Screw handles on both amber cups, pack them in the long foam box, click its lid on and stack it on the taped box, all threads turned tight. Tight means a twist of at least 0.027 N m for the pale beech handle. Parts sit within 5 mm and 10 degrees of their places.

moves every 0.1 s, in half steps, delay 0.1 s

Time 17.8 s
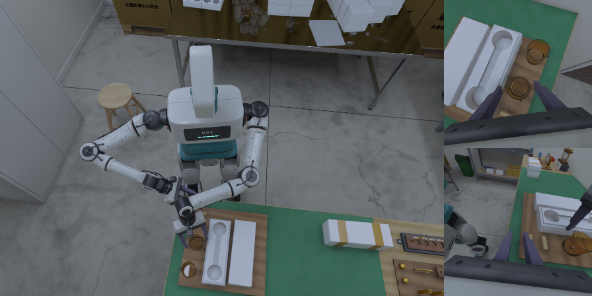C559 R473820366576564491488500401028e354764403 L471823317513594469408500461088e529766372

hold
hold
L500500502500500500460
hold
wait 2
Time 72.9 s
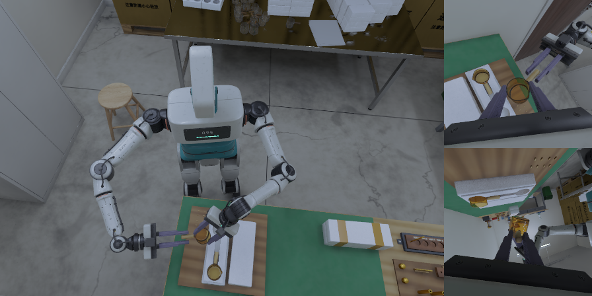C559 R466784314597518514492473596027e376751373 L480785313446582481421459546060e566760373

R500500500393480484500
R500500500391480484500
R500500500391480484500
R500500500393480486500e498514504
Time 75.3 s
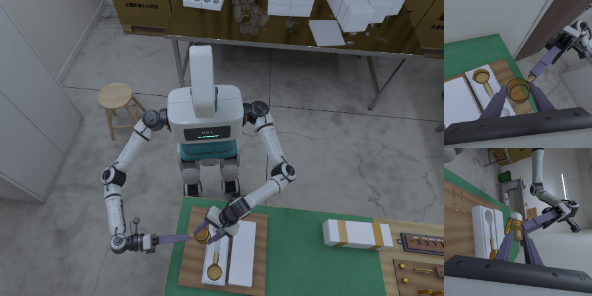C559 R466784314597518514522406472027e380775376 L480785313446582481421459546060e566760373

R498498500502500500484
hold
R500500500
hold
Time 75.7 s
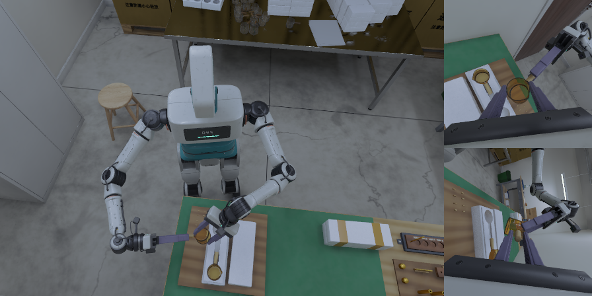C559 R466784314597518514521406472022e380775376 L480785313446582481421459546060e566760373

hold
hold
R500500500508502500494
R500500500546508507500e492486502
R500500500585516513500
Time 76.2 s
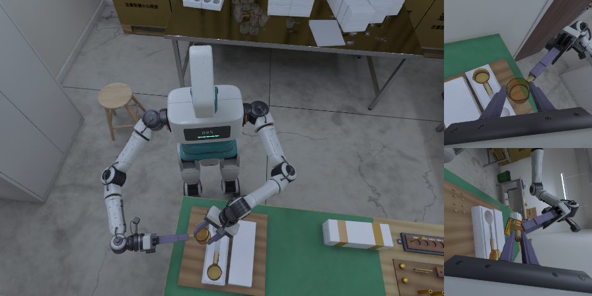C559 R466784314597518514521407469016e379775376 L480785313446582481421459546060e566760373

R500500500603520516500
R500500500607520516500 L500500500
R500500500607520516500
R500500500607520514500
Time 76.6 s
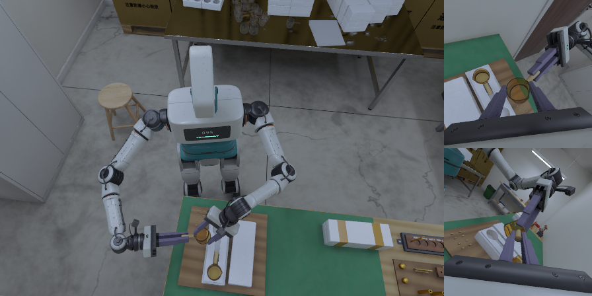C559 R466784314597518514521453414016e378771376 L480785313446582481421458546060e566760373

R500500500607520514500e494476496
R500498500607520516500
R500498500607520516500
R500500500607520514500
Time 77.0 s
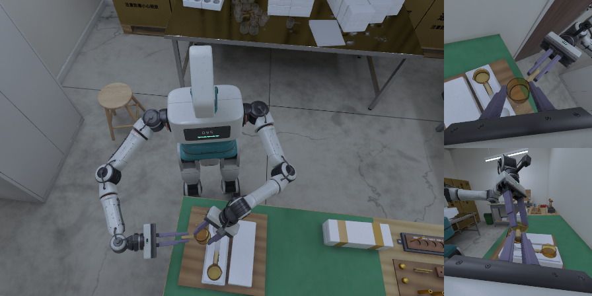C559 R466784314597518514507533406016e376767375 L480784313446582481421459546060e566760373

R500500498607520514500
R500500498607520516500
R500500498609520516500e498476496
R500500498609520516500
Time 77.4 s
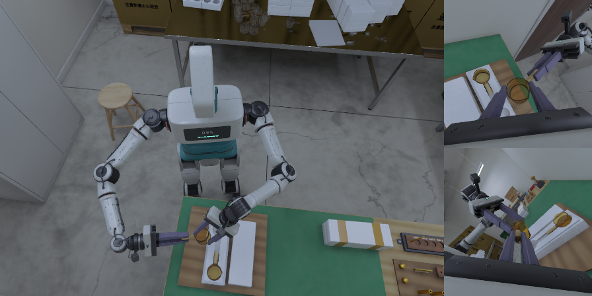C559 R466784314597518514489591459016e376763375 L480785313446582481421459545060e566760373

R500500498607520516500
R500500498607520516500
R500500500607520516500
R500500500607520516500e500474496
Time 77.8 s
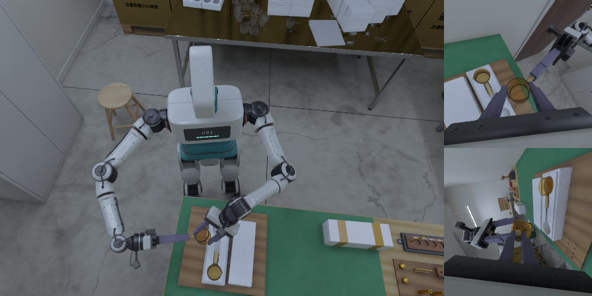C559 R466784314597518514478589540016e376759374 L480785313446582480421459545060e566760373

R498502500607520516500
R498502500607520516500
R500502498607520516500
R500502498607520516500
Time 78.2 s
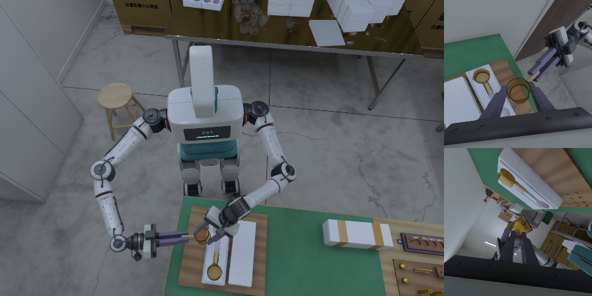C559 R466784314598517514482529594016e376754373 L480785313446582481421459546060e566760373

R500502500609518516500
R500502500609518516500e508474494
R500500500607520516500
R500500500607520516500
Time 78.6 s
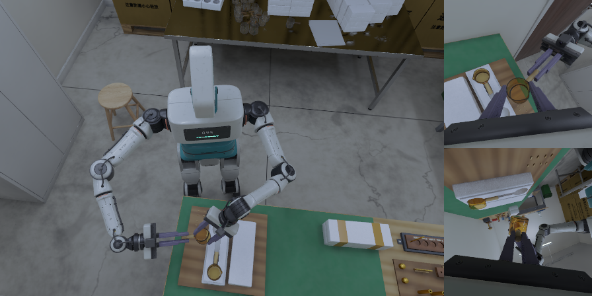C559 R466784314597518514497449586016e377750372 L480785313446582481421459546060e566760373

R500500500607520516500
R500502500599518514511
R500502500564512508500
hold
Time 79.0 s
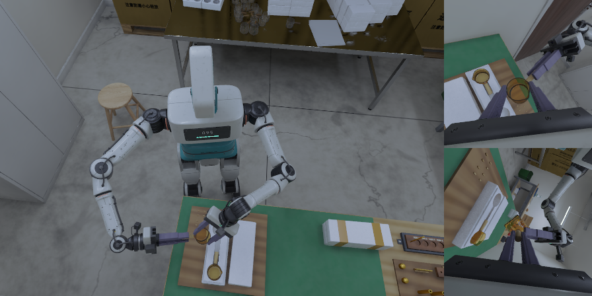C559 R466784314597518514514404524016e378746371 L480785313446582481421459546060e566760373

hold
hold
hold
R500498500492498500500
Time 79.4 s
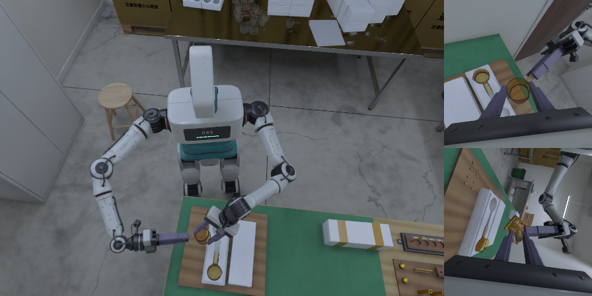C559 R466784313597518513516402514027e378746371 L480785313446582481421459546060e566760373

R500498502454490495500
R500500502414484489500e494510504
R500500500397480484500
R500500500393480484500
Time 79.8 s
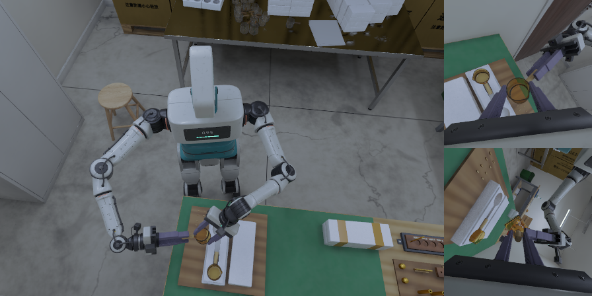C559 R466784314597518514510412546027e378747372 L480785313446582481421459546060e566760373

R500500500393480484500
R500500500393480486500
R500500500391480486500e496514504
R500500500391480484500
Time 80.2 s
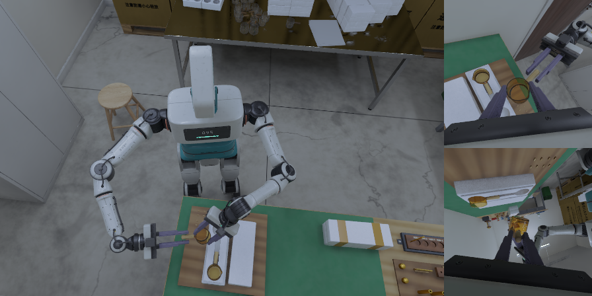C559 R466784314597518514491473596027e377752373 L480785313446582481421459546060e566760373

R500500500393480484500
R500502500393480484500
R500500500393480484500
R500500500393480484500e498516506
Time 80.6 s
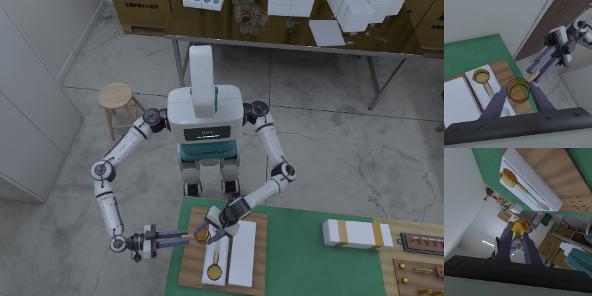C559 R466784314597518514478552582027e376756373 L480785313446582481421459546060e566760373

R500498500393480484500
R500498500393480484500
R500500500393480486500
R500500500393482486500
